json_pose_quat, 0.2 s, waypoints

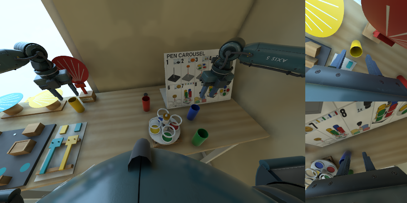R 443 -298 135, 1 0 -100, 1 -100 0, 38. L 511 378 122, 1 -1 -100, 37 -93 1, 60. Base. Head -5 47. Camera 109 -7 472, 68 -6 -73, -9 -100 0
{"right": {"position": [0.443, -0.298, 0.135], "rotation": [0.002, -1.000, -0.003, -0.005], "gripper": 0.038}, "left": {"position": [0.511, 0.378, 0.122], "rotation": [0.004, 0.982, 0.188, 0.003], "gripper": 0.060}, "base": [0.000, 0.000, 0.000], "head": [-0.086, 0.820]}

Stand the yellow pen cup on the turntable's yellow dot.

{"right": {"position": [0.444, -0.298, 0.135]}, "left": {"position": [0.511, 0.378, 0.098]}, "head": [-0.084, 0.819]}
